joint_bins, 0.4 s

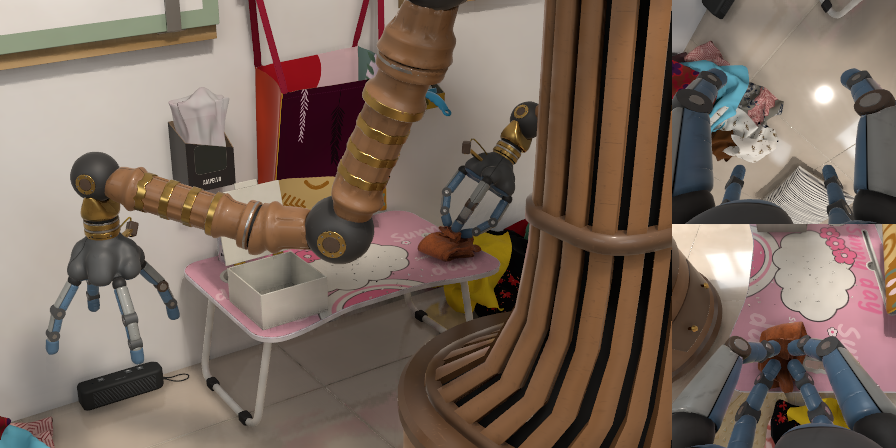R joints 70 50 -110 84 95 -57 52, 583 -201 322, 0 68 -74, 71 -52 -48, 23, tips 0 -21 179, 21 0 179, 0 21 179, -21 0 179. L joints 26 16 19 89 -5 -104 45, 511 612 349, 0 0 -100, 0 -100 0, 195, tips 0 110 179, 110 0 179, 0 -110 179, -110 0 179. Torso joints 14. Base. Camera -1020 1072 1197, 79 -47 -39, -52 -85 -2

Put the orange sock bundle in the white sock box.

109 155 111 154 76 136 202 28 128 128 128 128 128 128 128 127 128 128 128 128 128 128 128 128 128 128 128 255 128 128 128 128 128 128 128 128 128 128 128 128 129 128 128 128
